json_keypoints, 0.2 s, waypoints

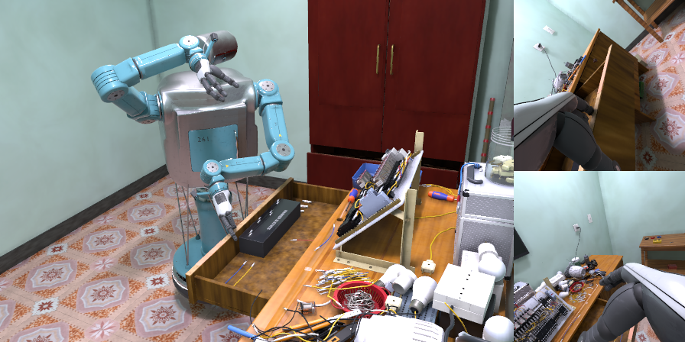R 506 4 1166, 42 68 -59, 83 -56 -5, 96, tips 15 -12 123, 21 106 124, 4 106 125. L 557 -37 699, 20 27 -94, -98 8 -18, 70, tips 15 12 123, 15 -103 124, 6 -43 75. Camera 1835 -294 1466, -89 25 -39, 29 96 -6
{"right": {"points": [454.7, -78.0, 1237.6, 457.5, 36.4, 1169.3, 553.6, -28.3, 1163.3], "thumb": [15.0, -12.0, 123.1], "index": [21.2, 105.6, 124.3], "middle": [4.0, 106.3, 125.3]}, "left": {"points": [533.3, -68.9, 812.7, 512.8, -33.4, 691.1, 601.4, -40.7, 707.7], "thumb": [15.2, 12.2, 123.0], "index": [15.3, -103.2, 123.9], "middle": [5.7, -43.3, 74.9]}}

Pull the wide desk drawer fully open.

{"right": {"points": [455.2, -78.5, 1237.5, 457.9, 36.0, 1169.3, 554.0, -28.8, 1163.1]}, "left": {"points": [527.6, -74.6, 807.9, 512.1, -38.7, 688.3, 586.4, -45.7, 700.5], "thumb": [15.1, 11.9, 123.1], "index": [18.3, -91.2, 126.9], "middle": [5.7, -43.3, 74.8]}}
